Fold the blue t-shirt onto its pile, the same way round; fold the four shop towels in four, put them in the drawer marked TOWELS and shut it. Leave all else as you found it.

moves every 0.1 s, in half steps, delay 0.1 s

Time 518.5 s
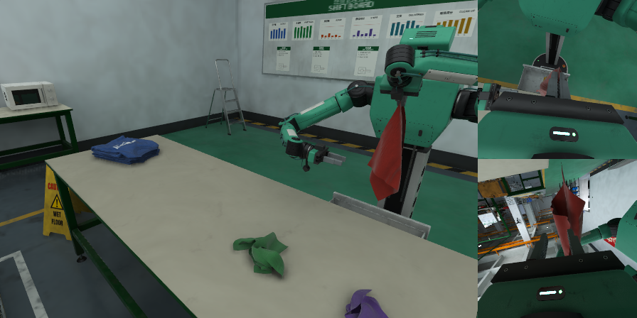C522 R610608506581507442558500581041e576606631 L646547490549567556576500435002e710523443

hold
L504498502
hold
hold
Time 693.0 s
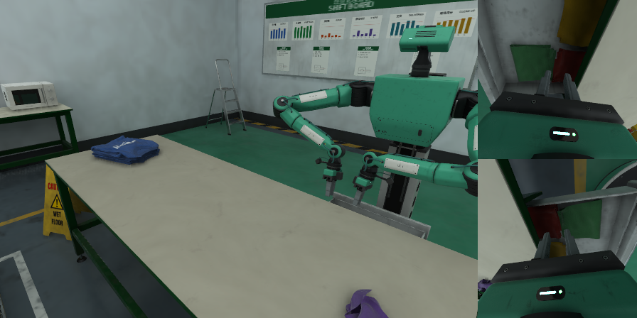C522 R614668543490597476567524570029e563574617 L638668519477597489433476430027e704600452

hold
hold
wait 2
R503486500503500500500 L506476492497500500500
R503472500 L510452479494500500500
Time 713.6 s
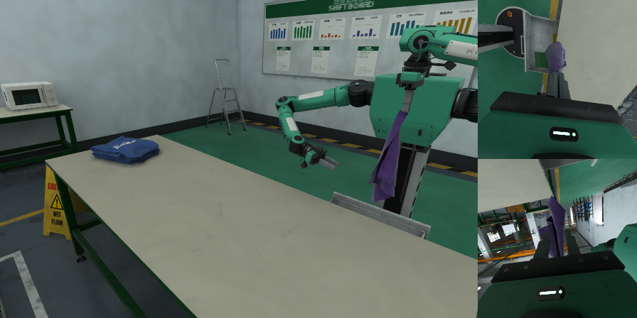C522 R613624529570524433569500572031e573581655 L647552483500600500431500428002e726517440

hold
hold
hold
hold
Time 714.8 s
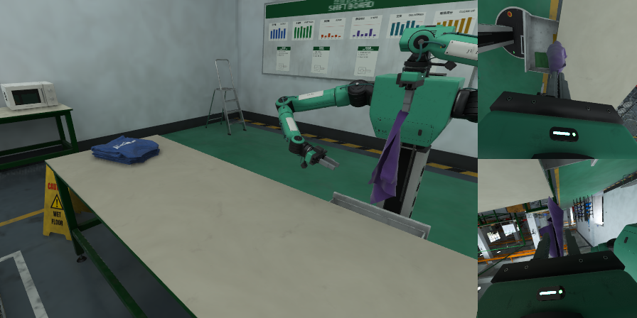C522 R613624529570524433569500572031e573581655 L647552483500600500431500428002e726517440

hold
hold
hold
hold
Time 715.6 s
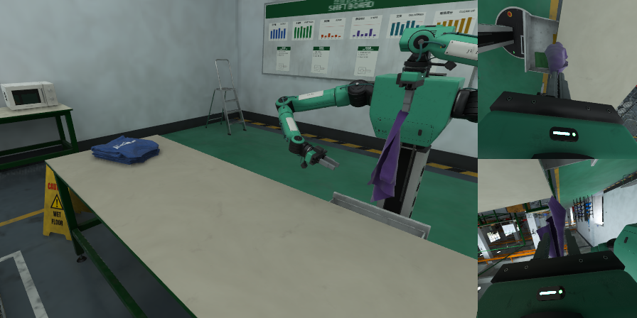C522 R613624529570524433569500572031e573581655 L647552483500600500431500428002e726517440

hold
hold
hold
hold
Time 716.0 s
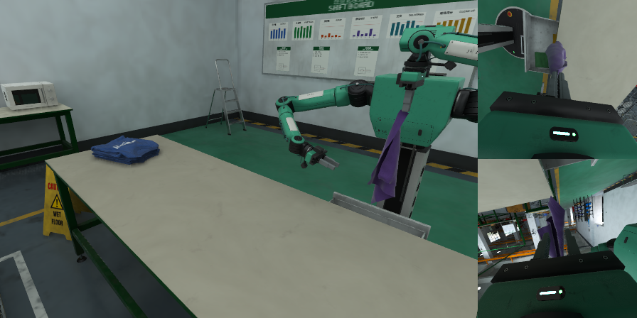C522 R613624529570524433569500572031e573581655 L647552483500600500431500428002e726517440

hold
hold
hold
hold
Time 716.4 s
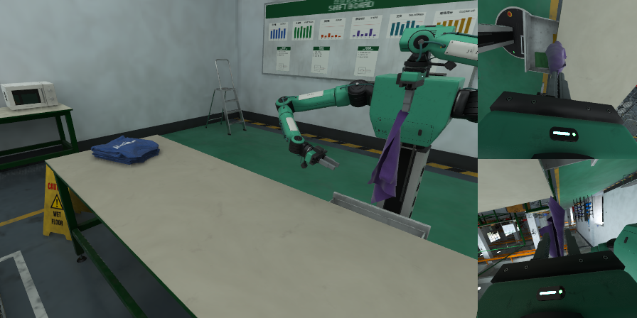C522 R613624529570524433569500572031e573581655 L647552483500600500431500428002e726517440

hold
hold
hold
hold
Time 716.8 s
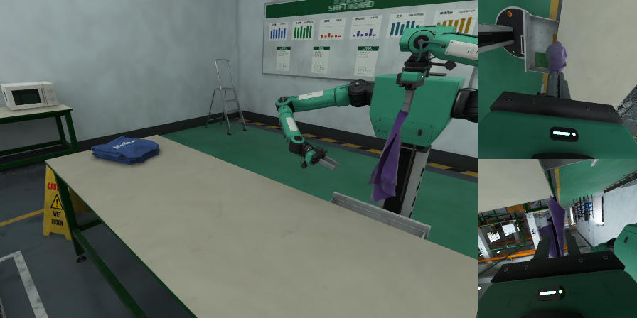C522 R613624529570524433569500572031e573581655 L647552483500600500431500428002e726517440

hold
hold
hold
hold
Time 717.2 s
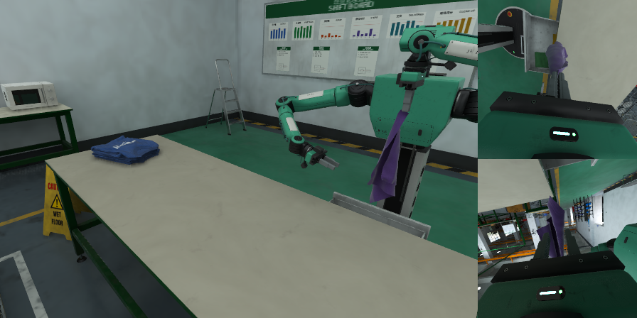C522 R613624529570524433569500572031e573581655 L647552483500600500431500428002e726517440

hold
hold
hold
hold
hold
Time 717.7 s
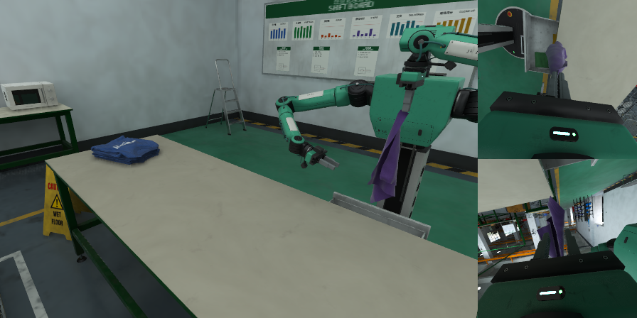C522 R613624529570524433569500572031e573581655 L647552483500600500431500428002e726517440

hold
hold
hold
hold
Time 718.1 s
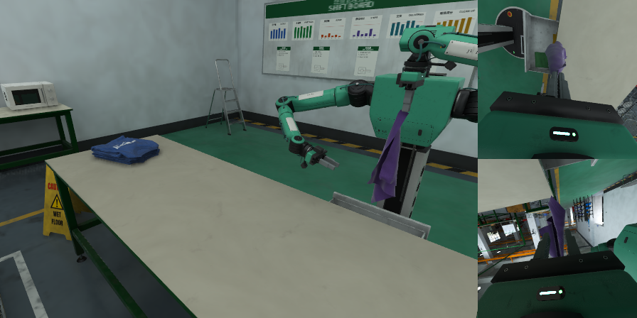C522 R613624529570524433569500572031e573581655 L647552483500600500431500428002e726517440

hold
R509498497 L503498500500506500500
R511496495 L503498500500514500500
R514494489e500514492 L501500499500524500500
R516492485e500518489 L500500497500530500500
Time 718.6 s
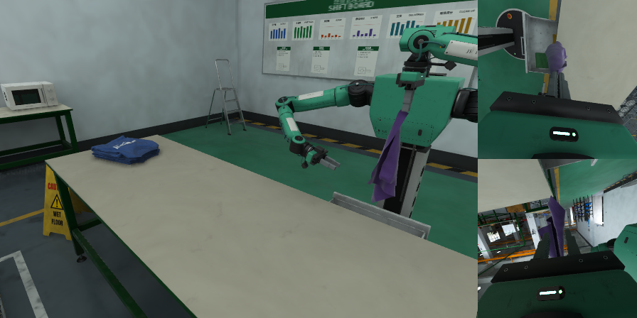C522 R614624528570524433569500572031e573582654 L647552483500600500426500433002e725518440

R520492484e500520489 L500498497500532500500
R519492485500502500500e500516489 L501498499500532500500
R520492486e499514487 L500498500500532500500e496504498
R519490485e499514487 L499498499501532501500e500492503
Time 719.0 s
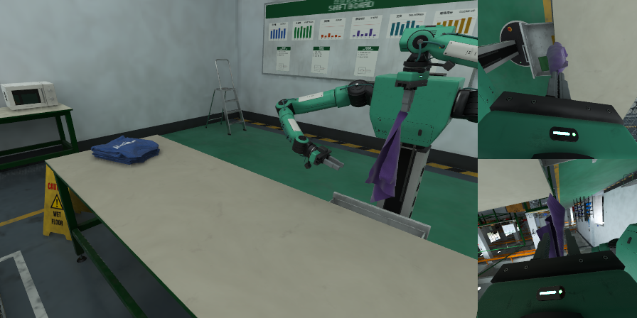C522 R617622525570524432570500572031e573585652 L646552482501600500411501455002e724519439

R519492485e499516484 L500498497501532501500e506484506
R519492485e499516484 L500498497500530500500
R519492485 L501498499499530501500
R519492485500502500500 L500498497499532501500
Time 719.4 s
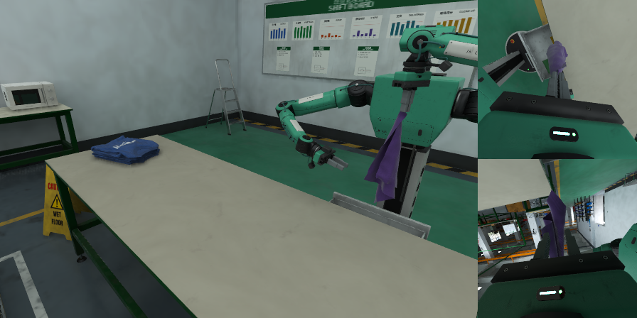C522 R621621522570524432570500572031e573588649 L645552482500600500404500474002e725518440

R519492485 L500498497500532500500
R519492485 L499500499500532500500
R519492485 L500500500500532500500e496506498
R519492485 L501498499500532500500e503492503
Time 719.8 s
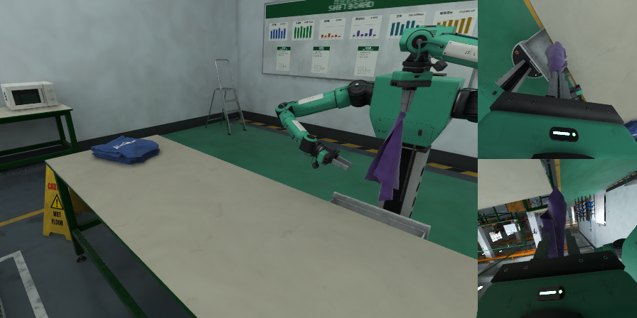C522 R624620518569524432570500571031e572589646 L645552481500600500400500497002e723520440

R519492485 L501498499501532501500e506482506
R519492485500502500500 L500498497501532501500
R519492485 L500498497500532500500
R519492485 L499500499500532500500
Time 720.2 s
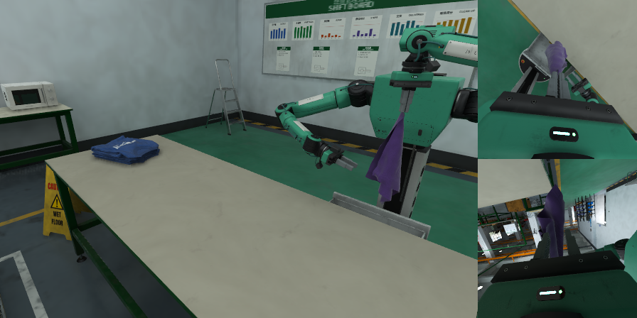C522 R628618515569524431571500570031e571589642 L644552481500600500402500521002e724518440

R517492483 L499498499500532500500e494506500
R519492485 L500498497500532500500
R519492488500502503500 L501498499500530500500
R516494488 L501498499501526501500e499496501
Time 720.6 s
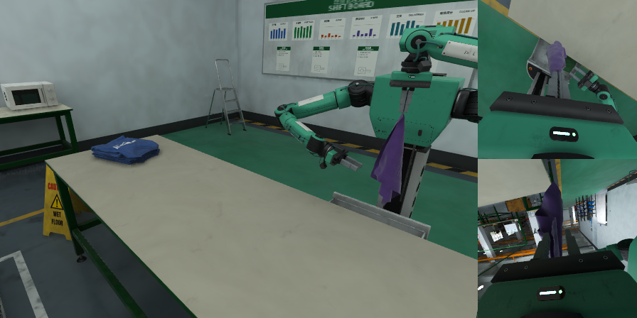C522 R631617512568524431571500570031e570590638 L643552480500600500410500544002e723520440

R513496490500500500500 L501498499500520500500e504484504
R510496493 L503498500499514501500
R506496497 Le500494503
hold
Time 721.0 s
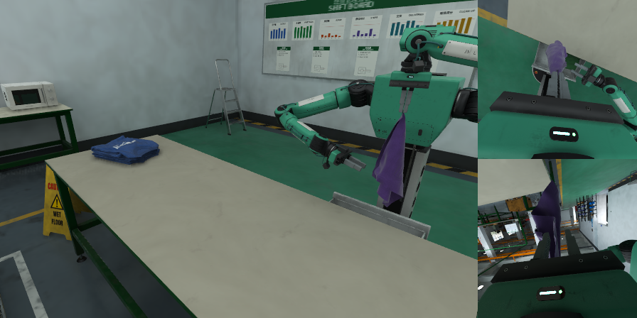C522 R633616510568524431571500570031e569590636 L643552480500600500417500555002e724517441

hold
hold
hold
hold
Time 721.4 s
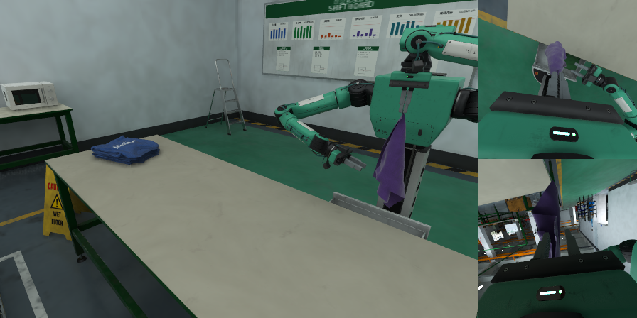C522 R633616510568524431571500570031e569590636 L643552480500600500417500555002e724517441

hold
hold
hold
hold
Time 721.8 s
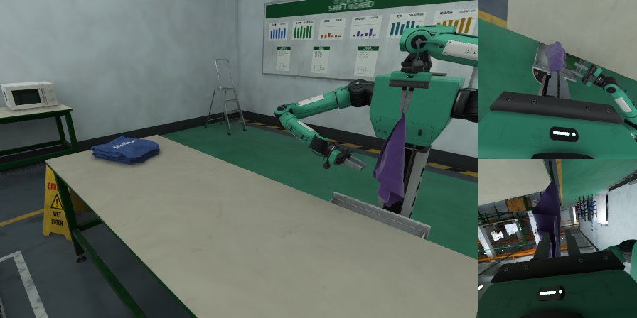C522 R633616510568524431571500570031e569590636 L643552480500600500417500555002e724517441

hold
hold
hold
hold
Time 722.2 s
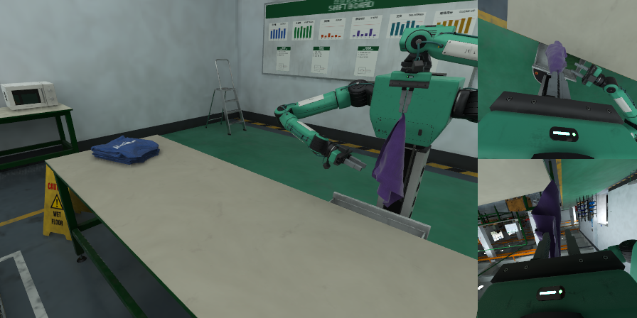C522 R633616510568524431571500570031e569590636 L643552480500600500417500555002e724517441

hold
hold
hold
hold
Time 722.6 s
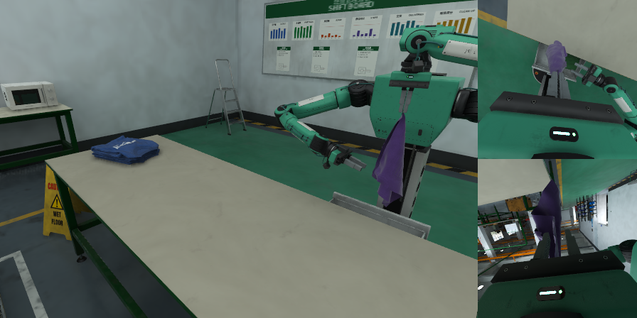C522 R633616510568524431571500570031e569590636 L643552480500600500417500555002e724517441

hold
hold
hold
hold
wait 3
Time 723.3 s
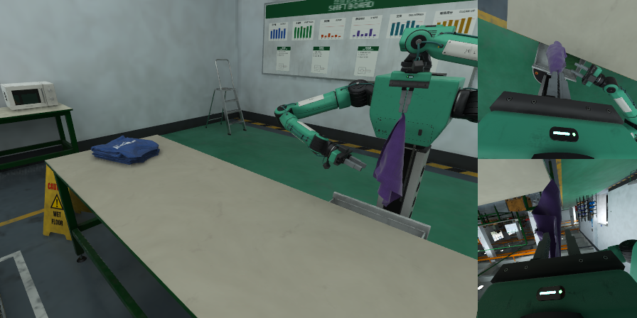C522 R633616510568524431571500570031e569590636 L643552480500600500417500555002e724517441

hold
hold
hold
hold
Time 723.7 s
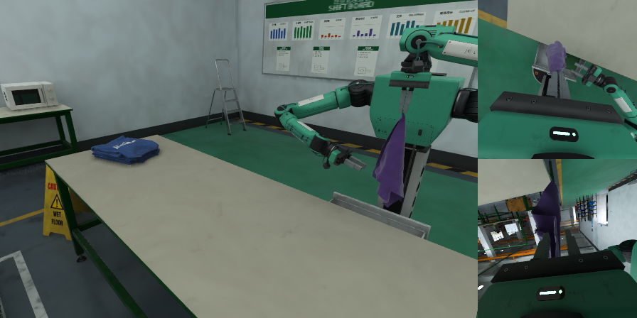C522 R633616510568524431571500570031e569590636 L643552480500600500417500555002e724517441

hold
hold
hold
R507498493
R512500486
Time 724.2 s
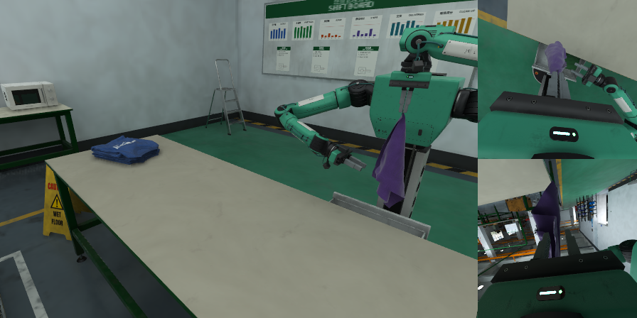C522 R633616510568524431571500570031e569590636 L643552480500600500417500555002e724517441

R516502479 L503498500
R520502475e492500463
R523502472
R522502474500500500497
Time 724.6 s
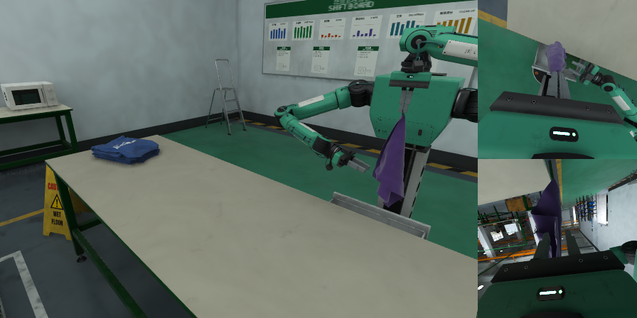C522 R637617504568524431571500570031e568590629 L643552480500600500417500555002e724517441

R523504475
R525506477
R525504479
R523504481
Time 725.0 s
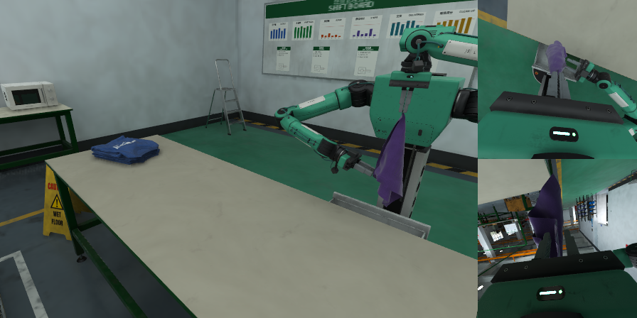C522 R642618499568524431571500570028e568592622 L643552480500600500417500555002e724517441

R517504486
R513502490
R507502496
hold
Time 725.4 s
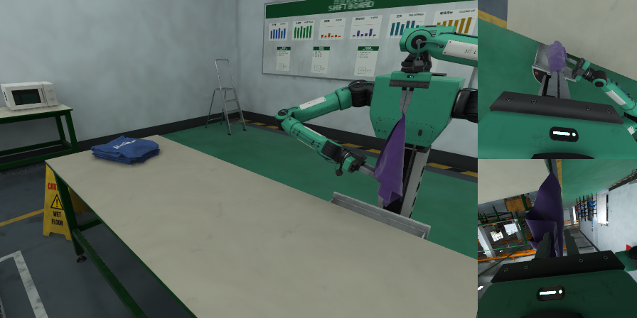C522 R644619496568524431571500570028e568592618 L643552480500600500417500555002e724517441

hold
R503498500501500501490
hold
hold
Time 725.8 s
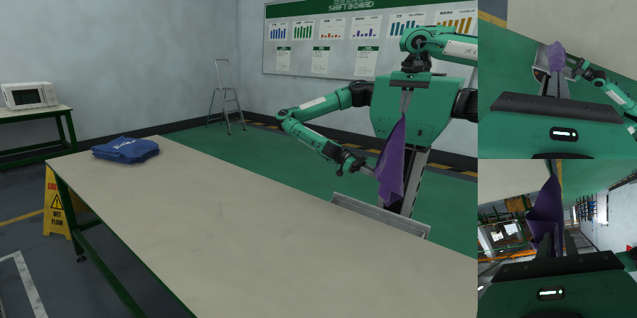C522 R644619496568525431571500570018e567591617 L643552480500600500417500555002e724517441

hold
R501498501499500501491
hold
hold
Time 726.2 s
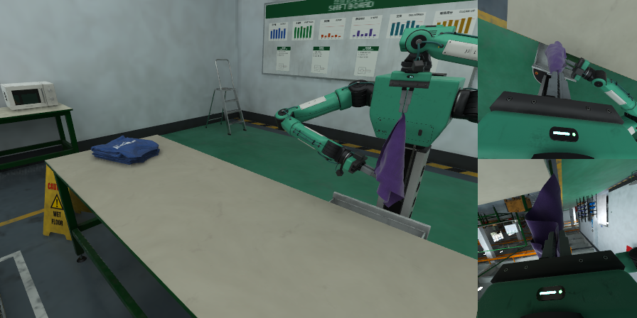C522 R644619496568525431571500570008e567591618 L643552480500600500417500555002e724517441

R503498500500500500495
hold
hold
hold
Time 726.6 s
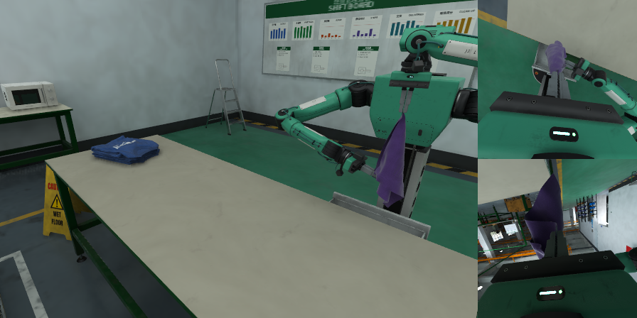C522 R644619496568525431571500570002e567591617 L643552480500600500417500555002e724517441

hold
hold
hold
hold
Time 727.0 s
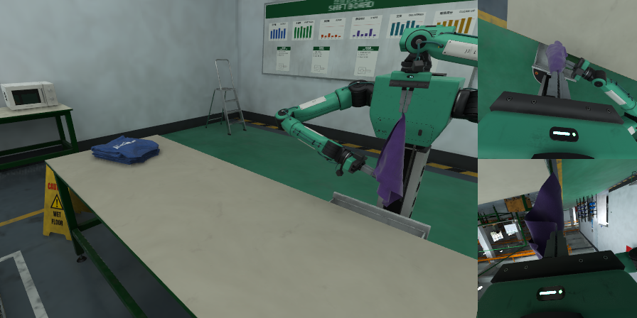C522 R644619496568525431571500570002e567592617 L643552480500600500417500555002e724517441

hold
hold
hold
hold
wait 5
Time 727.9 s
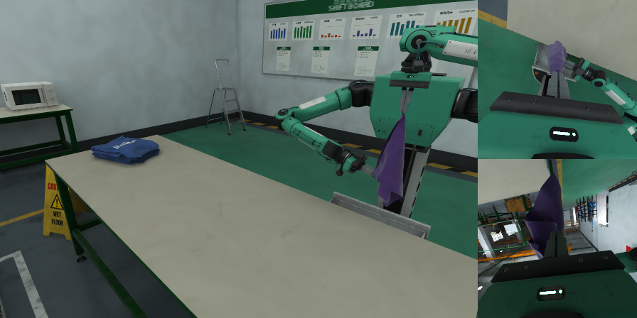C522 R644619496568525431571500570002e567592617 L643552480500600500417500555002e724517441

hold
hold
hold
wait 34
R498494507503500503500 L506502500501504501500
